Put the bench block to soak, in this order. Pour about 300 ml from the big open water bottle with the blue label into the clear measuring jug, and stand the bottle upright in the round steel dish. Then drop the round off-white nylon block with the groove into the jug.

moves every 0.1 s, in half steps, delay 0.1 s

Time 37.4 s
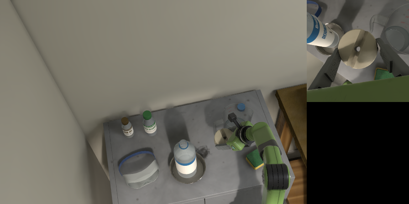C556 R524863442453580538564501577079

R552476591494540494500
R558486599494540492500
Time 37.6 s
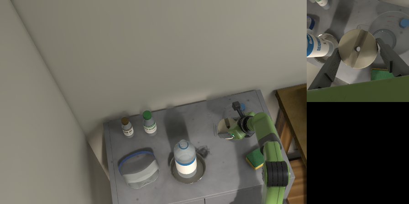C556 R529859451459581542574503567079

R556494589496536492500
R545500567498528494500
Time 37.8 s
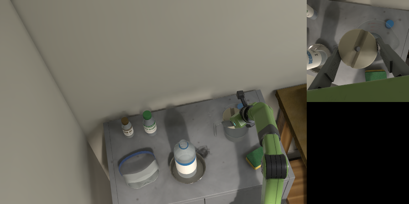C556 R535858461468584545583502556079

R525502537
R508500514500506498500
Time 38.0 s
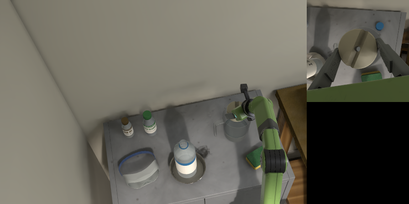C556 R538858466473584546587500550079

hold
R498500500500500500500
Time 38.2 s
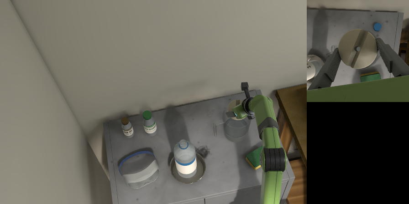C556 R540858468475585547588500547079

R500502500
R500514500
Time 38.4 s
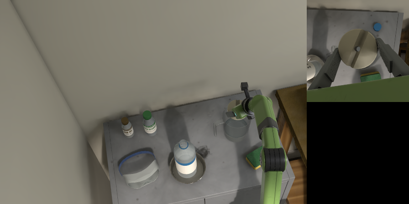C556 R539858468475585547588500547079

R500528498
R500538498
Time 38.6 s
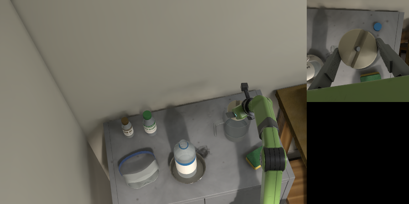C556 R539860468475585547588500547079

R500538498
R500532500
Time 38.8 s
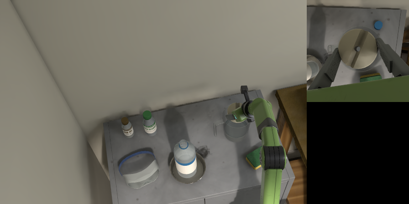C556 R539864468475585547588500548079

R502526500
R502520500
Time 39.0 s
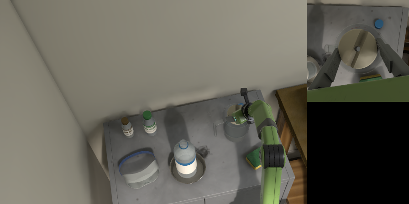C556 R540868468475585547588500548079

R500516498
R500510498
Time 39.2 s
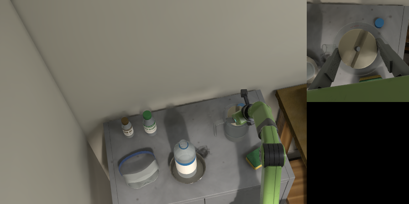C556 R540870468475585547588500547079

hold
hold
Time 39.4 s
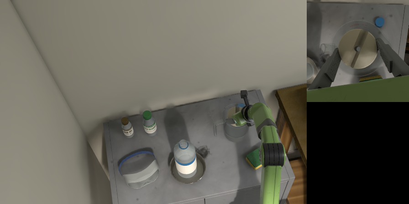C556 R540871468475585547588500548079

hold
R500500502500500500510
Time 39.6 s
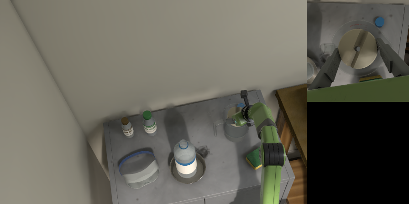C556 R540871468475585547588500548079

R500500502500500500505
R500498500
